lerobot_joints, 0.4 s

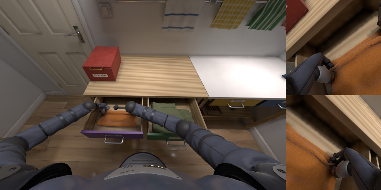R joints 38 0 -71 73 12 -78 70, 479 82 27, -20 0 -98, 98 -3 -20, 0, tips 19 43 123, 29 56 125, 3 54 124, -12 52 119, -27 52 109. L joints 27 53 -56 94 37 -52 42, 483 306 24, -21 0 -98, -98 3 21, 0, tips 15 -43 122, 17 -59 126, 4 -55 124, -12 -48 119, -28 -53 109. Torso joints 682. Base. Head 0 52. Camera 125 0 731, 62 0 -79, 0 -100 0
{"right_j1.pos": 37.5, "right_j2.pos": 0.1, "right_j3.pos": -71.5, "right_j4.pos": 73.2, "right_j5.pos": 11.6, "right_j6.pos": -78.2, "right_j7.pos": 70.2, "right_grip.pos": 0, "right_thumb_x.pos": 18.7, "right_thumb_y.pos": 43.5, "right_thumb_z.pos": 122.9, "right_index_x.pos": 28.7, "right_index_y.pos": 56.2, "right_index_z.pos": 125.3, "right_middle_x.pos": 3.0, "right_middle_y.pos": 53.8, "right_middle_z.pos": 124.3, "right_ring_x.pos": -12.3, "right_ring_y.pos": 51.7, "right_ring_z.pos": 119.4, "right_little_x.pos": -27.4, "right_little_y.pos": 51.9, "right_little_z.pos": 109.3, "left_j1.pos": 26.8, "left_j2.pos": 53.1, "left_j3.pos": -56.2, "left_j4.pos": 93.8, "left_j5.pos": 37.3, "left_j6.pos": -52.3, "left_j7.pos": 41.8, "left_grip.pos": 0, "left_thumb_x.pos": 14.5, "left_thumb_y.pos": -43.4, "left_thumb_z.pos": 122.5, "left_index_x.pos": 17.3, "left_index_y.pos": -58.8, "left_index_z.pos": 125.7, "left_middle_x.pos": 3.9, "left_middle_y.pos": -55.2, "left_middle_z.pos": 124.2, "left_ring_x.pos": -11.9, "left_ring_y.pos": -48.5, "left_ring_z.pos": 119.3, "left_little_x.pos": -27.6, "left_little_y.pos": -53.2, "left_little_z.pos": 108.7, "t1.pos": 681.7, "forward.pos": 0.0, "left.pos": 0.0, "turn_left.pos": 0.0, "pan.pos": 0.1, "tilt.pos": 52.0}

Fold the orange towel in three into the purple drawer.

{"right_j1.pos": 37.8, "right_j2.pos": -0.2, "right_j3.pos": -71.3, "right_j4.pos": 72.4, "right_j5.pos": 11.7, "right_j6.pos": -77.8, "right_j7.pos": 69.8, "right_grip.pos": 0, "right_thumb_x.pos": 19.9, "right_thumb_y.pos": 73.6, "right_thumb_z.pos": 105.8, "right_index_x.pos": 19.8, "right_index_y.pos": 38.5, "right_index_z.pos": 116.9, "right_middle_x.pos": 4.2, "right_middle_y.pos": 46.5, "right_middle_z.pos": 120.4, "right_ring_x.pos": -12.3, "right_ring_y.pos": 51.5, "right_ring_z.pos": 119.3, "right_little_x.pos": -27.4, "right_little_y.pos": 51.8, "right_little_z.pos": 109.3, "left_j1.pos": 26.8, "left_j2.pos": 52.9, "left_j3.pos": -56.1, "left_j4.pos": 93.4, "left_j5.pos": 36.8, "left_j6.pos": -51.8, "left_j7.pos": 41.8, "left_grip.pos": 0, "left_thumb_x.pos": 19.6, "left_thumb_y.pos": -72.9, "left_thumb_z.pos": 106.1, "left_index_x.pos": 19.2, "left_index_y.pos": -37.7, "left_index_z.pos": 116.5, "left_middle_x.pos": 4.8, "left_middle_y.pos": -47.7, "left_middle_z.pos": 120.3, "left_ring_x.pos": -11.8, "left_ring_y.pos": -48.3, "left_ring_z.pos": 119.2, "left_little_x.pos": -27.7, "left_little_y.pos": -53.2, "left_little_z.pos": 108.7, "t1.pos": 681.7, "forward.pos": 0.0, "left.pos": 0.0, "turn_left.pos": 0.0, "pan.pos": 0.0, "tilt.pos": 52.0}
